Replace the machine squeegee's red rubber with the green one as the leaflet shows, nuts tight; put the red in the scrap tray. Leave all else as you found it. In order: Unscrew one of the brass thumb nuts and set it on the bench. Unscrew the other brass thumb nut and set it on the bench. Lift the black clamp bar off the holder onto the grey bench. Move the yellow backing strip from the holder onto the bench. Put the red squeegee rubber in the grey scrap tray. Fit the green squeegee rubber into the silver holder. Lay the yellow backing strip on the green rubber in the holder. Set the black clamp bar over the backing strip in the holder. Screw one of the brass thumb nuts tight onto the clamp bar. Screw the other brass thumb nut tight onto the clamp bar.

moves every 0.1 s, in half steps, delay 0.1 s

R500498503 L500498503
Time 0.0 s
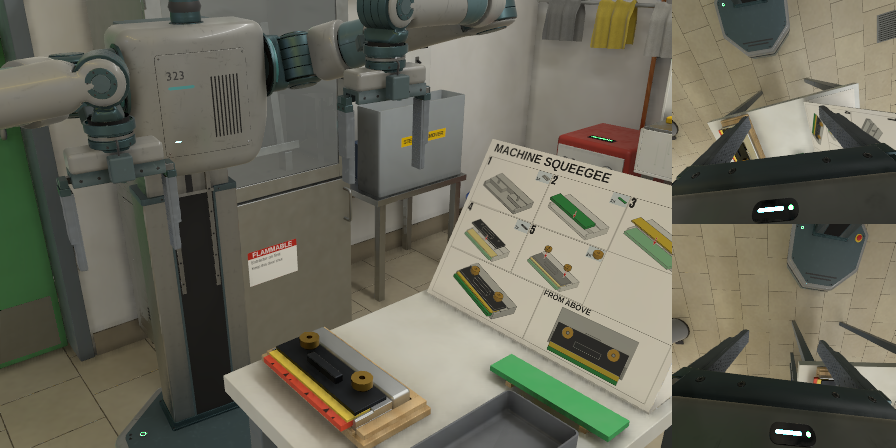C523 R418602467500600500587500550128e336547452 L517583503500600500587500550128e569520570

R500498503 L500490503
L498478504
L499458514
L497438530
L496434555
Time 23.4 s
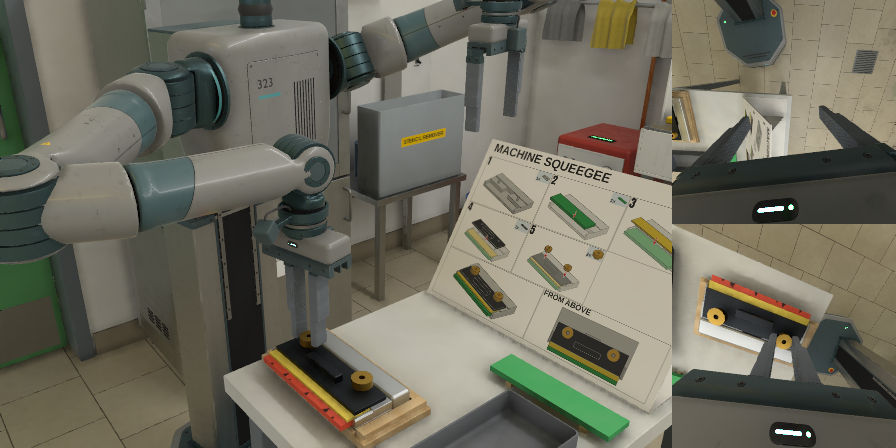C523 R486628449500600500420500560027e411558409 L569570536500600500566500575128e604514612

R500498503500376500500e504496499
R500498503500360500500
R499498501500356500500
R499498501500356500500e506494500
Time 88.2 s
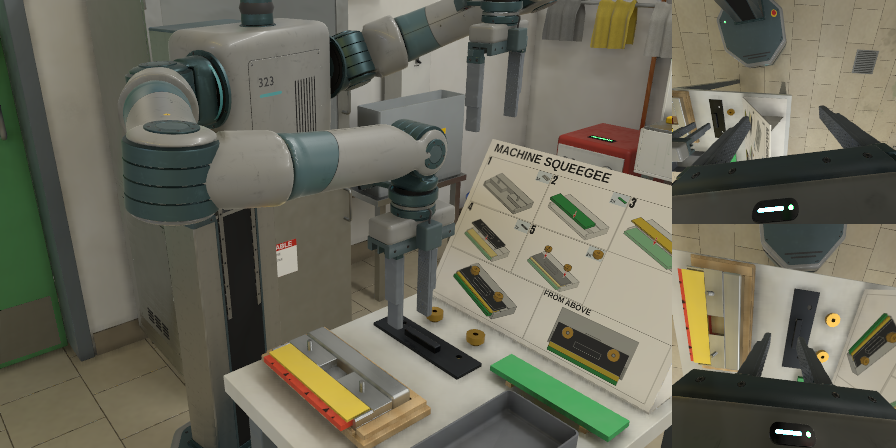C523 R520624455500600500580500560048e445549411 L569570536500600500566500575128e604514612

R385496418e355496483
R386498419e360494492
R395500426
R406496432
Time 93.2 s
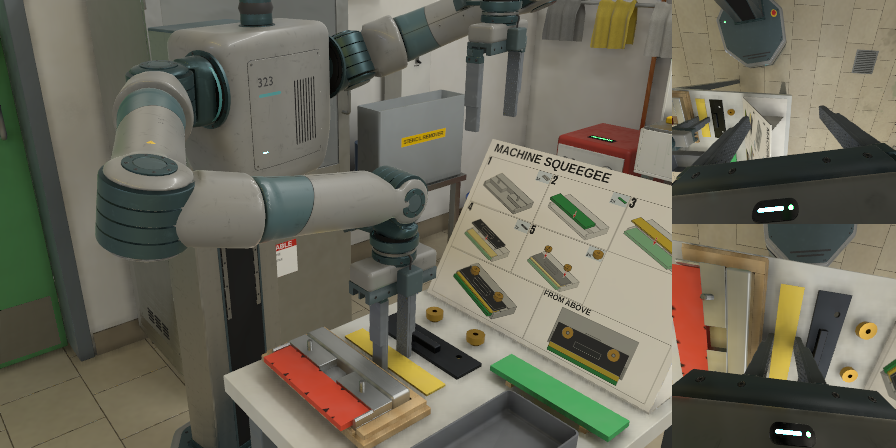C523 R517641453500600500580500560037e445559411 L569570536500600500566500575128e604514612

hold
hold
R499496501
R499482501e501482499
R497462500e497472497
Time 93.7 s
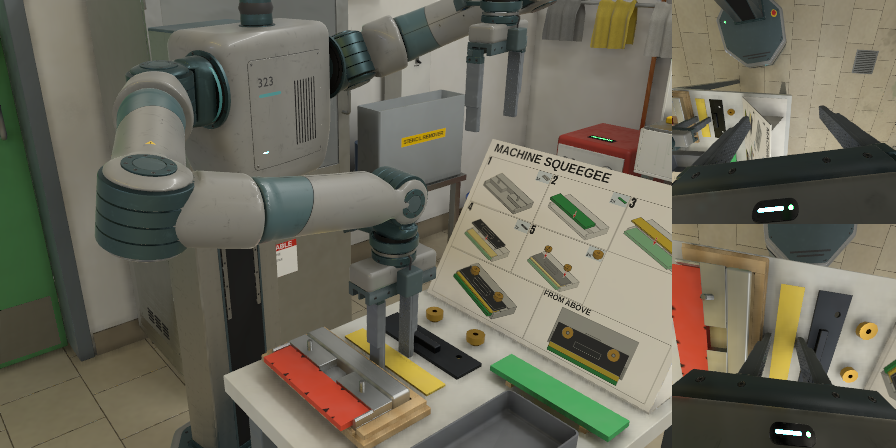C523 R517641453500600500580500560047e445558411 L569570536500600500566500575128e604514612

R489432494
R474412483
R448412463
R423430445500500500511
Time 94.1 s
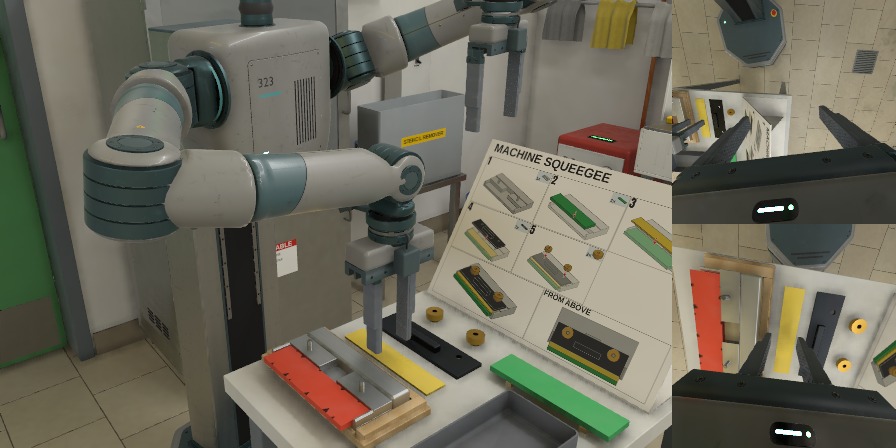C523 R514628450500600500580500560047e440551410 L569570536500600500566500575128e604514612

R403460432
R396482424
R399494427e378496503
R410498433
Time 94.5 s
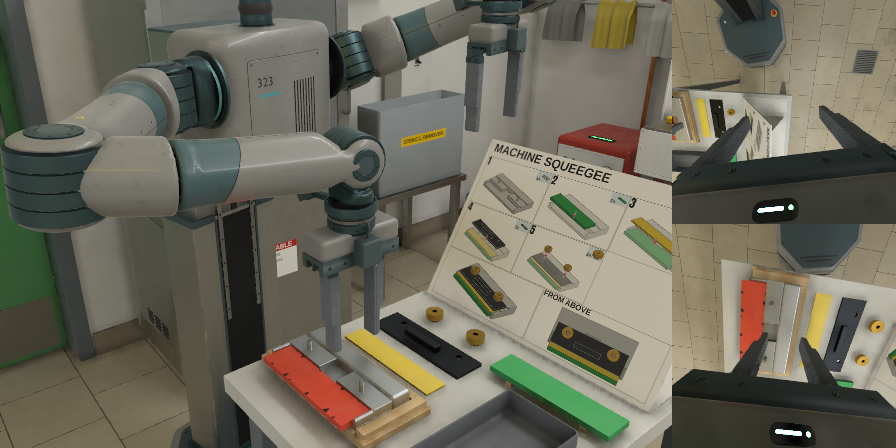C523 R498624438500600500580500560058e419549409 L569570536500600500566500575128e604514612

R430498450
R451498466
R471498483
hold
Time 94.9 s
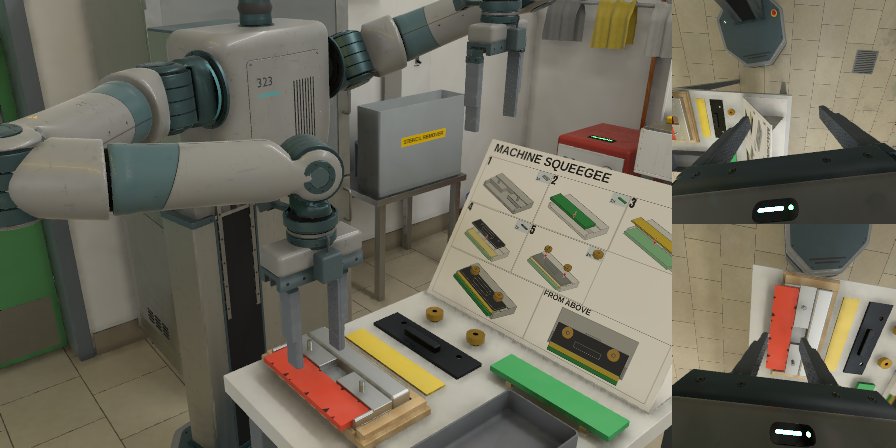C523 R489624431500600500580500560058e406549410 L569570536500600500566500575128e604514612

hold
hold
hold
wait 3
R499514501
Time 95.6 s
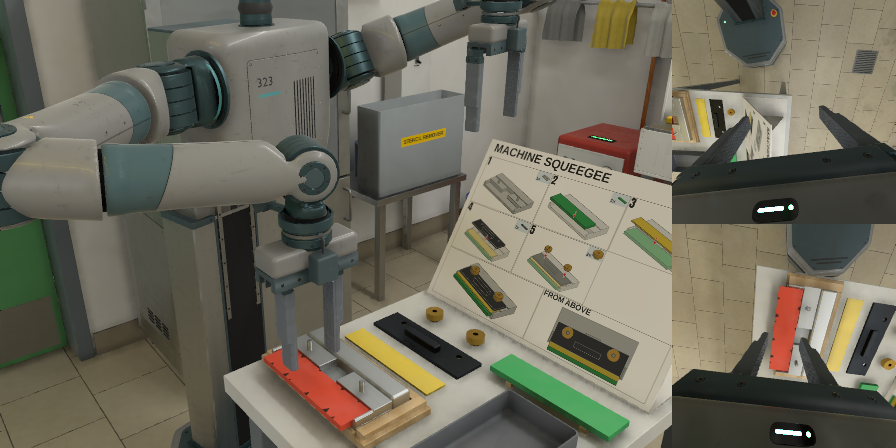C523 R488624431500600500580500560058e406549410 L569570536500600500566500575128e604514612

R499532501
R499552501
R499558501
R499552501
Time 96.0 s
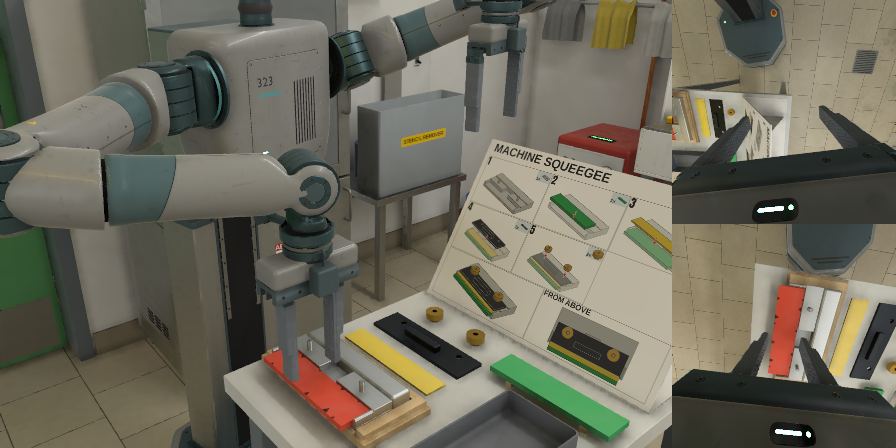C523 R488631431500600500580500560058e406552410 L569570536500600500566500575128e604514612

R499536501
R499520501
hold
hold
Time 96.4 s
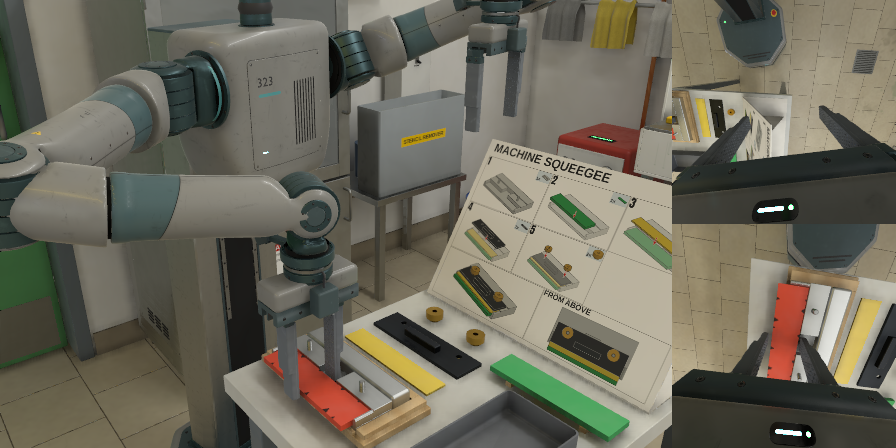C523 R488636431500600500580500560058e407554410 L569570536500600500566500575128e604514612

hold
R499498501500500500460
R499498501500500500460
R500498503500500500460
R500498503500500500490
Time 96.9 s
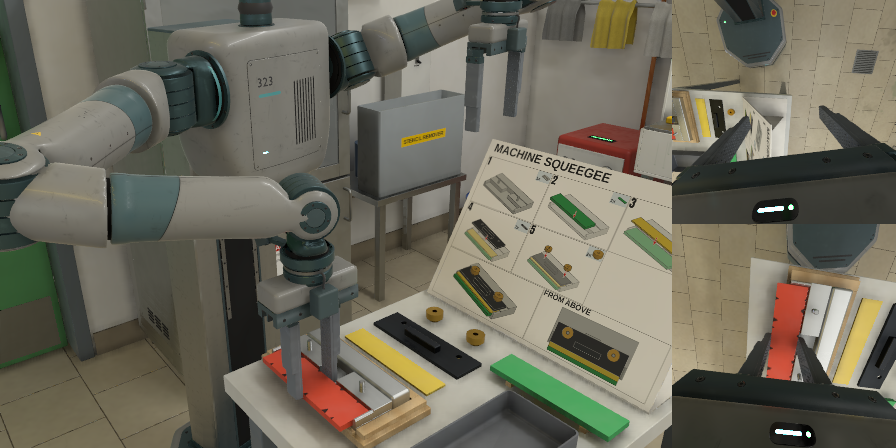C523 R488636431500600500580500560047e407554410 L569570536500600500566500575128e604514612

R500498503500500500490
R499498501500500500490
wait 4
R500482503
R500464503
R503436500500504500500e503470497
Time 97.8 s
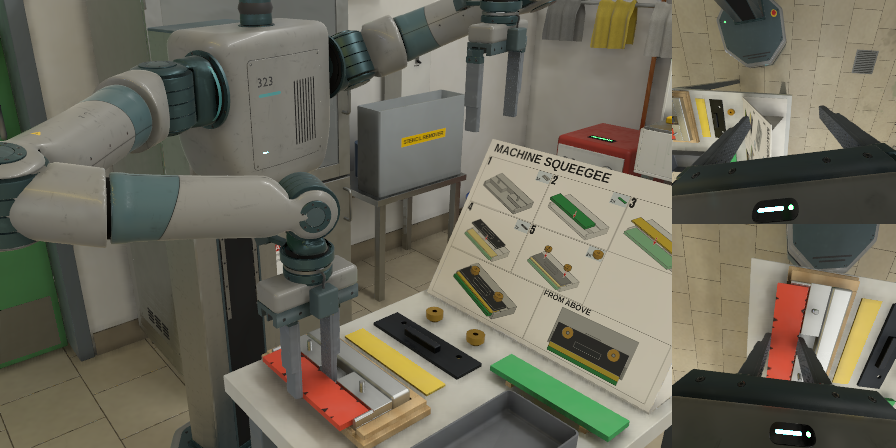C523 R488634431500600500580500560047e406554410 L569570535500600500566500575128e604514612

R510422493500510500500e507464499
R532430479500530500500e529468496
R557454462500552500500e554476494
R582478445500574500500
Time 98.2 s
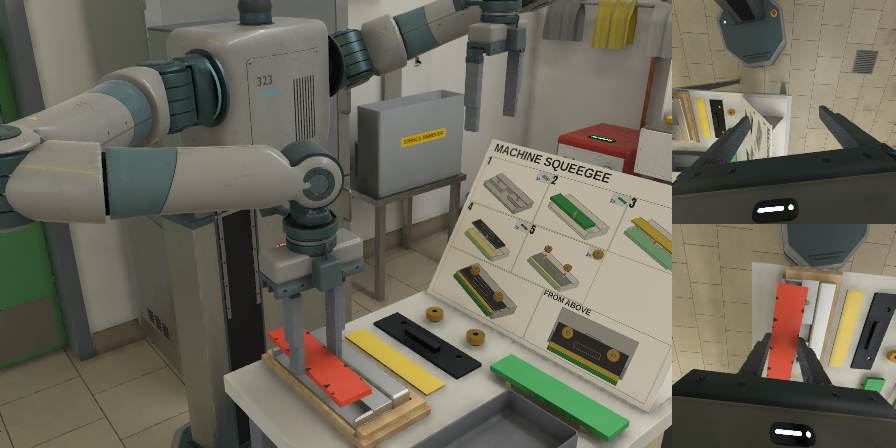C523 R492623428500600500588500548047e409548410 L568570536500600500566500575128e604514612

R600490431500586500500
R607494427500594500500
R610496425497596500500
R608496426497598500500
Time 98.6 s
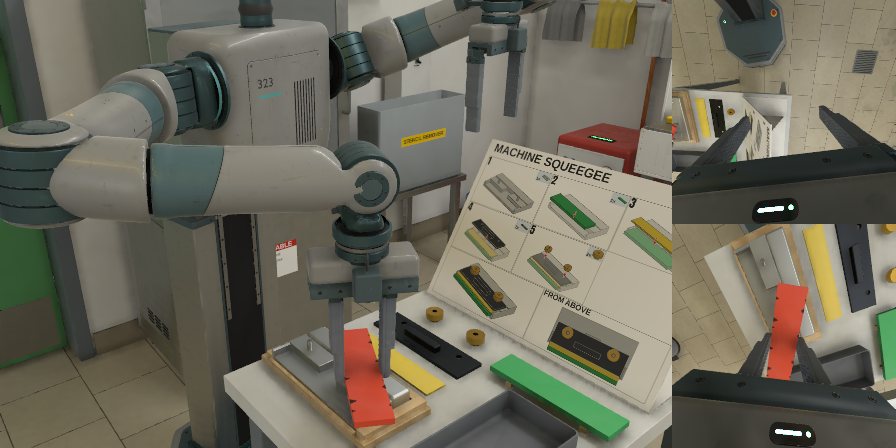C523 R509622416499600501600501499047e425548409 L569570535500600500566500575128e604514612

R607498424496598498500
R609498423496598498500
R607500424496596498500e614502518
R597504431497586500500e612502522
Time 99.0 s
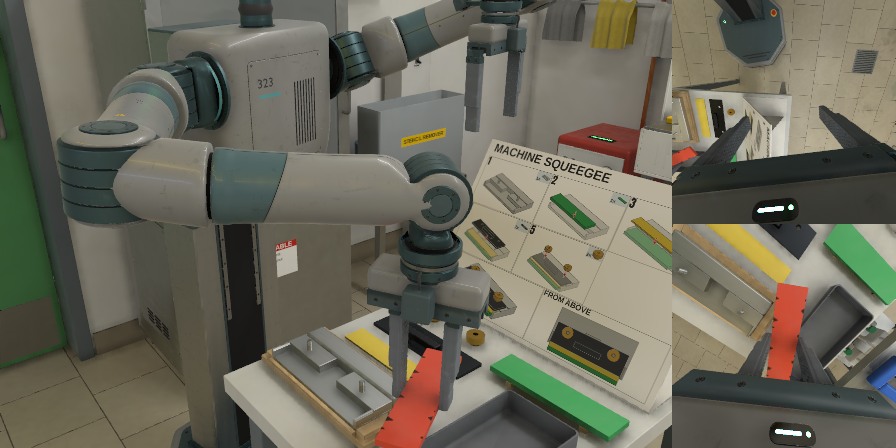C523 R527622403499600501584501446047e443548410 L569570536500600500566500575128e604514612

R581510443496574498500
R553520463496550498500
R528526480497528497500
R510522491499512499500
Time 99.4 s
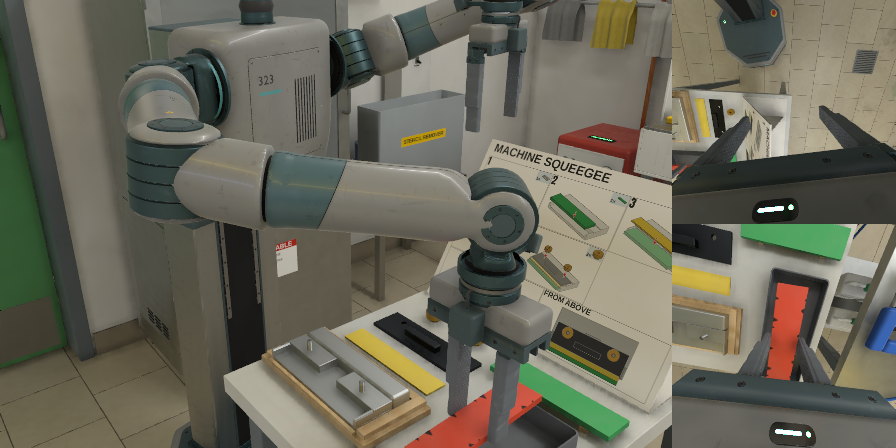C523 R538625396499600500561501421047e455550413 L569570536500600500566500575128e604513612

hold
hold
hold
hold
hold
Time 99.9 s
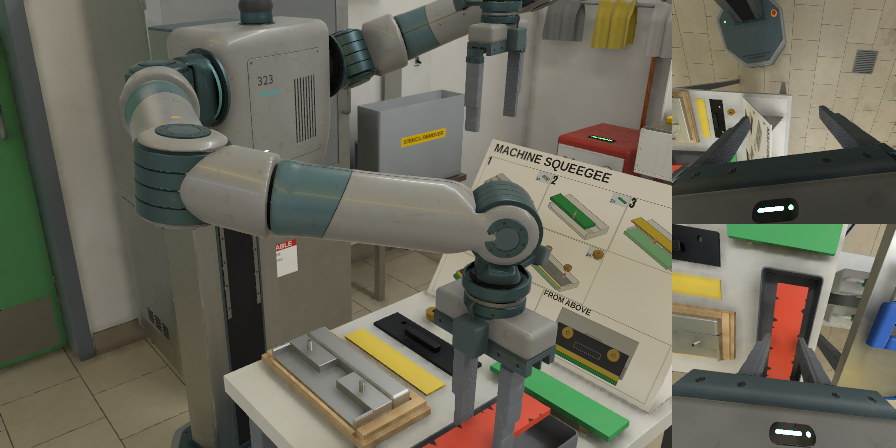C523 R539627395500600500560500420047e456551413 L569570536500600500566500575128e604513612

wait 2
R497516503
R497534503
R497556503
R497562503
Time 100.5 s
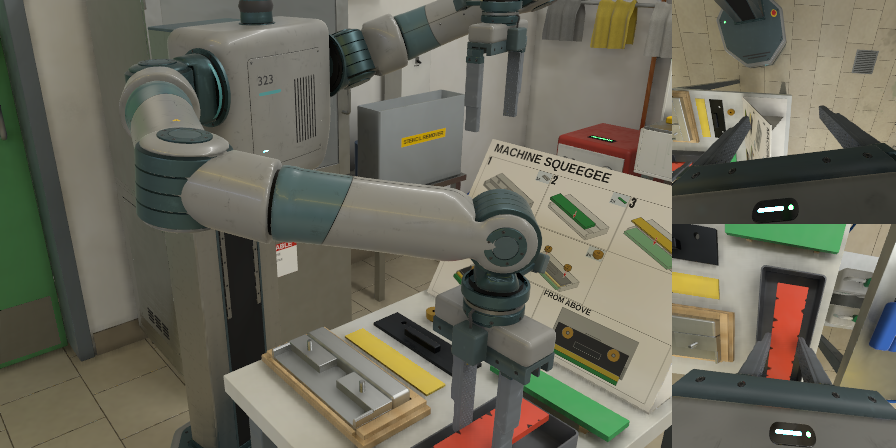C523 R539631395500600500560500420047e456553414 L569570536500600500566500575128e604513612

R497554503
R497538503
R499520501499500499500
hold
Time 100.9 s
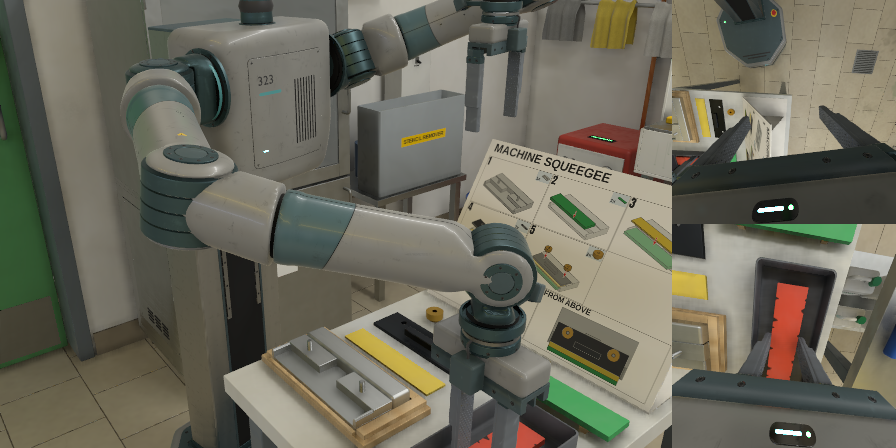C523 R538639395500600500560500420047e456557414 L569570536500600500566500575128e604513612

hold
hold
hold
R499500501500500500510
R499500501500500500509
